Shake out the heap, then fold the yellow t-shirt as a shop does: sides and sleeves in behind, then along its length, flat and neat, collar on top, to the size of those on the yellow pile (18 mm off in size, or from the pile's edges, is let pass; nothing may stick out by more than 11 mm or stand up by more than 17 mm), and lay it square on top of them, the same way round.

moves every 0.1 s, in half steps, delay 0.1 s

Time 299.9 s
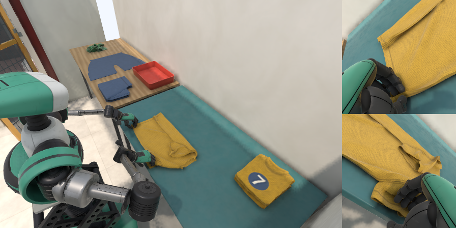C542 R461728398506600504584492554031t515524624i521570625m504570625r488570622l472571609e477653312 L430728470505600504416506446002t517454618i520439623m504435623r487432621l472430609e321690465

R499508498t500503499i500498499m500498499r500495500l500495500 L504506503t501492497r500505500l500505500
R500508500t501512497i500493498m500496499r500495500l500495500 L504508503t501488495i499512497m500505500r500504500l500504500
Rt500503500i500496500m500496500r500498500l500498500 L504508503t501491496i500511497r500504500l500504500
R500506500t499501501i500498501r500497500l500498500 L504508503t501488495i500512496m500504499r500504500l500504500
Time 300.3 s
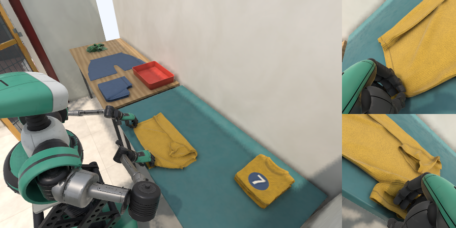C542 R461728398506600504584492554021t516530623i521567625m504566624r488564622l472566609e477653312 L431728471507600504416508446000t517453619i520440624m504442623r487439622l472437609e321690465

R502506499t499499502i500498501m500497501 L504508503t501490496i500512496m500504499r500504500l500503500
Rt500502501i500496501m500496501r500496500l500496500 L504508503t501484493i499515495m500505499l500502500
Rt500504500i500495500m500496500 L504508503
R500508500t500505500i500494500m500495500r500496500l500496500 L504508504t502481490i499517494m501506498r500502500l500502500
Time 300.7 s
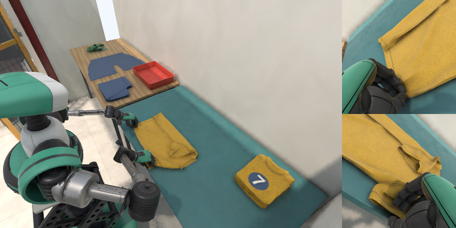C542 R461727398506600504584492554015t515532625i521563626m504562625r488561622l472563609e477653312 L432728471507600504416508446000t518453619i521440624m504444623r487444622l472441609e322690465

R500508500t501510497i500494498m500497499r500495500l500495500 L504508504t502480489i499519493m501507497r500502500l500503500
R500508500t502523491i500487495m500494498r500495500l500495500 L504508503r500502500
R500508500t504533483i499482492m501491496r500496500l500496500 L504508503t502479489
Ri499483493 Li500519492r500501500
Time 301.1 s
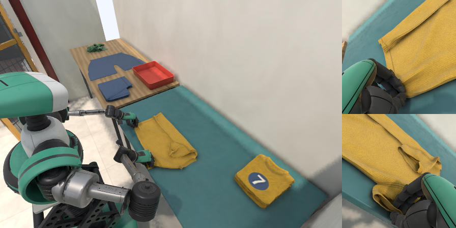C542 R462728398506600504584492554000t516543622i521556624m504556624r488555622l472556609e477653312 L433728472507600504416508446000t517453620i520440625m505446623r487446622l472444609e323690465

R500506500 Li500520492m500507497r500501500
Lt502478488r500501500l500501500
R500508500t504527485i499482492m500493497r500499500l500499500 Lt502478488r500501500
hold
Lm501507497r500501500
Li499521492
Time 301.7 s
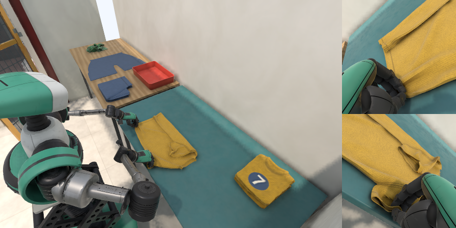C542 R462728398506600504584493554000t516546621i523556625m504555624r488552622l472554609e477653312 L433728472507600504416508446000t517452620i520440625m504446624r487448622l472445609e323690465

Ri497482492r500499500
L501508502l501501500
Lm500508497
Ri501481492 Lt503477487
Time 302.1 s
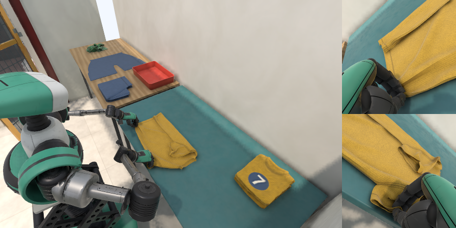C542 R461728398506600504584493554000t514546621i518557625m504555624r488551622l472554609e477653312 L433728472507600504416508446000t516453620i518440625m505446624r487448622l472446609e323691465

hold
Li502521491r500501500
Rm500492497l501499500
hold
R500506500
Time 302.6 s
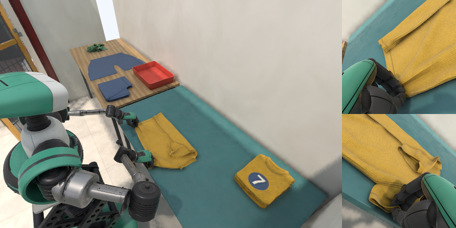C542 R462728398506600504584493554000t516546621i524555625m504554624r488551622l473553609e477653312 L433728472507600504416508446000t516453620i518440626m504447624r487449622l473446609e323691465

R500504500 L498506501499500503500
R497500499497500504500t503526485 L498502501498500505500
R494496496496500504500 L497498499497500508500
R493494495496500504500r500499500 L497496499496500506500
R492492493497500504500 L495494498496500506500
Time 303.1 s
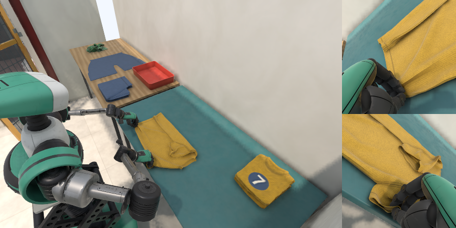C542 R461727398504600502584495554000t516546621i524555625m504554624r488551622l473553609e477652312 L433728472504600503416505446000t516453620i518440626m504447624r487449622l473446609e324690466

R492492493497500504500 L495494498
R491496491497500504500 L495494498497500504500
R490498489497500504500 L494498496497500504500
R492498488 L495500498
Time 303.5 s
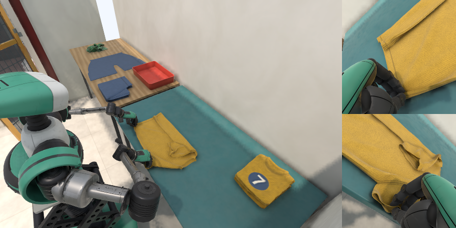C542 R459725396502600500584499554000t517547621i524555625m504554624r488550622l473553609e477651311 L431726471500600501416501446000t516453620i518440626m504447624r487449622l473446609e325690467

R494500492499500503500 L496502497499500503500
R496502496
hold
hold
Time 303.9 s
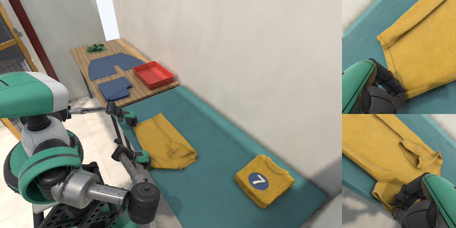C542 R457725394500600500584501554000t517547621i524555625m504554624r488550622l473553609e477651310 L431726471499600500416499446000t516453620i518440626m504447624r487449622l473446609e325690467

hold
R500496500 L500500500
R500490500 L500498500
R503482501 L500494500
R506476504 L501494502
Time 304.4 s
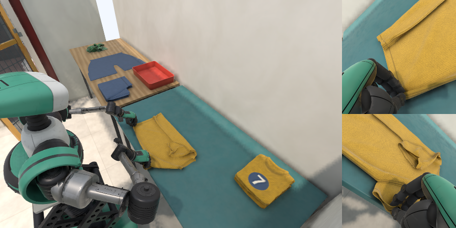C542 R458722394500600499584501554000t517547621i524555625m504554624r488550622l473553609e477650309 L431725471499600500416499446000t516453620i518440626m504447624r487449622l473446609e326689467

R510470506 L504492503499498498500
R513468507l500499500 L504492504
R515468508498502501500 L504492504
R516470510499502503500 L506492504498500501500
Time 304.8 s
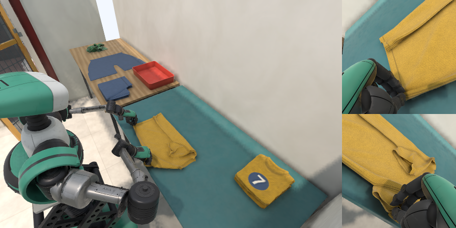C542 R460716396500600499584501554000t517547621i524555625m504554624r488550622l473553609e477647308 L431723472499600499416499446000t516453620i518440626m504447624r487449622l473446609e326689467

R518472513499500503500 L509494504497500504500
R523474515497500504500 L509494504497500504500
R529478517496500506500 L510494506497500504500
R529480519 L511494508498500505500
